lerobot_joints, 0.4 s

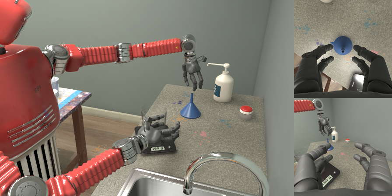R joints 59 8 -81 82 127 0 21, 529 267 200, 31 95 0, 95 -31 0, 60, tips 18 -38 147, 18 38 147, -18 38 147, -18 -38 147. L joints 63 69 -43 58 -115 91 -62, 497 725 174, 15 15 -98, 72 -70 0, 51, tips 19 34 147, 18 -34 147, -18 -33 147, -18 33 147. Torso joints 540. Camera 841 -622 794, -37 81 -45, 91 42 0
{"right_j1.pos": 59.4, "right_j2.pos": 7.6, "right_j3.pos": -80.6, "right_j4.pos": 82.3, "right_j5.pos": 126.9, "right_j6.pos": 0.1, "right_j7.pos": 21.4, "right_grip.pos": 47, "right_thumb_x.pos": 18.4, "right_thumb_y.pos": -38.3, "right_thumb_z.pos": 146.9, "right_index_x.pos": 18.4, "right_index_y.pos": 37.6, "right_index_z.pos": 146.7, "right_middle_x.pos": -18.4, "right_middle_y.pos": 37.5, "right_middle_z.pos": 146.7, "right_ring_x.pos": -18.4, "right_ring_y.pos": -37.5, "right_ring_z.pos": 146.7, "left_j1.pos": 62.6, "left_j2.pos": 69.2, "left_j3.pos": -42.8, "left_j4.pos": 58.0, "left_j5.pos": -115.2, "left_j6.pos": 90.8, "left_j7.pos": -62.0, "left_grip.pos": 41, "left_thumb_x.pos": 18.6, "left_thumb_y.pos": 33.6, "left_thumb_z.pos": 146.8, "left_index_x.pos": 18.4, "left_index_y.pos": -33.6, "left_index_z.pos": 146.7, "left_middle_x.pos": -18.4, "left_middle_y.pos": -33.2, "left_middle_z.pos": 146.7, "left_ring_x.pos": -18.4, "left_ring_y.pos": 33.3, "left_ring_z.pos": 146.8, "t1.pos": 540.5}

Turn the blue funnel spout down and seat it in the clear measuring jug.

{"right_j1.pos": 59.3, "right_j2.pos": 7.6, "right_j3.pos": -80.5, "right_j4.pos": 82.2, "right_j5.pos": 126.8, "right_j6.pos": 0.1, "right_j7.pos": 21.4, "right_grip.pos": 48, "right_thumb_x.pos": 18.4, "right_thumb_y.pos": -38.2, "right_thumb_z.pos": 146.9, "right_index_x.pos": 18.4, "right_index_y.pos": 38.0, "right_index_z.pos": 146.9, "right_middle_x.pos": -18.4, "right_middle_y.pos": 38.0, "right_middle_z.pos": 146.9, "right_ring_x.pos": -18.4, "right_ring_y.pos": -38.0, "right_ring_z.pos": 146.9, "left_j1.pos": 60.3, "left_j2.pos": 67.8, "left_j3.pos": -43.4, "left_j4.pos": 55.0, "left_j5.pos": -115.0, "left_j6.pos": 86.9, "left_j7.pos": -63.2, "left_grip.pos": 27, "left_thumb_x.pos": 18.6, "left_thumb_y.pos": 23.0, "left_thumb_z.pos": 144.8, "left_index_x.pos": 18.4, "left_index_y.pos": -21.0, "left_index_z.pos": 144.8, "left_middle_x.pos": -18.4, "left_middle_y.pos": -20.6, "left_middle_z.pos": 144.8, "left_ring_x.pos": -18.4, "left_ring_y.pos": 20.3, "left_ring_z.pos": 144.9, "t1.pos": 540.4}
